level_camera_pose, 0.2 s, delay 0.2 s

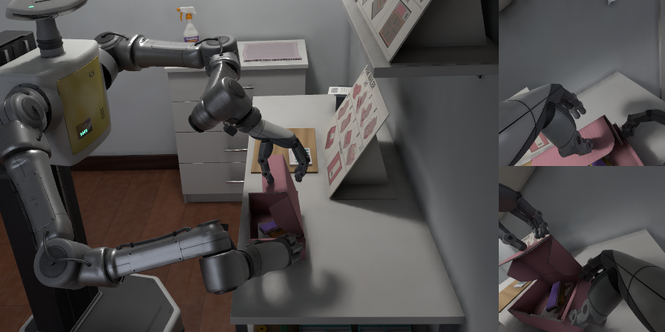R 16 792 1057, -1 46 89, 100 -4 3, 64, tips 12 11 134, 25 91 136, 6 91 136, -11 91 132. L 51 655 1129, 9 99 -7, -100 8 -2, 49, tips 13 -19 134, 25 -84 135, 7 -84 135, -12 -84 132. Base. Camera 1659, -2 48 88, 100 5 0
R504698514499546589600496503064t500500500i500500500m500500500r500500500 L513664532509599493400508498049t500500500i500500500m500500500r500500500 B500500500

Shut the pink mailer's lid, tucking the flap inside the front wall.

R504701514497547588600500503065t500500501i489498499m502502501 L504674532503600493400503498051t500502500
